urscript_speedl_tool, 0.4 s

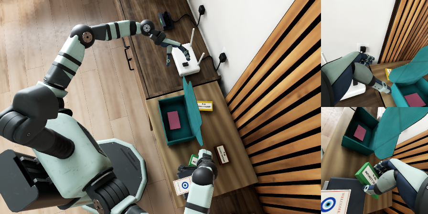R 164 1004 106, -7 97 -25, 31 26 92, 47, tips 13 9 104, 18 68 105, 3 68 105, -10 68 102. L 83 944 552, 26 50 -83, -95 0 -30, 81, tips 13 10 103, 18 -89 104, 3 -90 105, -11 -90 102. Base. Camera 1135, 0 94 33, 100 0 0

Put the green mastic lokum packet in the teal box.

speedl(in_tool([0.157, 0.042, -0.052, 0.12, 0.06, 0.70]), a=5) # right
rq_move(154) # right
set_thumb([0.000, 0.000, 0.000]) # right
set_index([0.000, 0.000, 0.000]) # right
set_middle([0.000, 0.000, 0.000]) # right
set_ring([0.000, 0.000, 0.000]) # right
speedl(in_tool([-0.001, 0.000, -0.001, 0.00, 0.00, 0.00]), a=5) # left
rq_move(0) # left
set_thumb([0.000, 0.000, 0.000]) # left
set_index([0.000, 0.000, 0.000]) # left
set_middle([0.000, 0.000, 0.000]) # left
set_ring([0.000, 0.000, 0.000]) # left
set_base([0.000, 0.000, 0.000])
